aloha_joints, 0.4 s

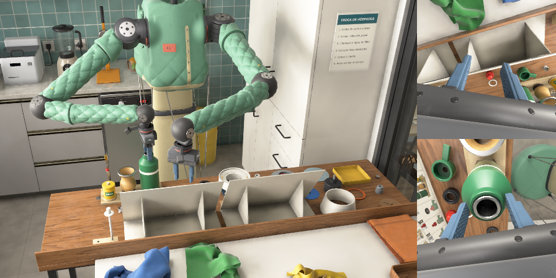R joints 36 55 -63 133 55 -94 151, 499 -216 1019, 0 1 -100, -99 -13 0, 60. L joints 77 10 -84 69 76 -88 29, 899 -115 1133, 1 0 -100, -50 -87 0, 48. Torso joints 933. Base. Camera 2303 -352 2081, -85 20 -48, 23 97 1
[1.349, 0.172, -1.468, 1.211, 1.332, -1.544, 0.507, 0.44, 0.620, 0.963, -1.100, 2.315, 0.960, -1.636, 2.641, 0.55, 0.933, 0.000, 0.000, 0.000]

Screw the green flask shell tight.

[1.350, 0.172, -1.468, 1.211, 1.333, -1.544, 0.506, 0.44, 0.675, 0.977, -1.165, 2.315, 0.971, -1.606, 2.303, 0.55, 0.932, 0.000, 0.000, 0.000]
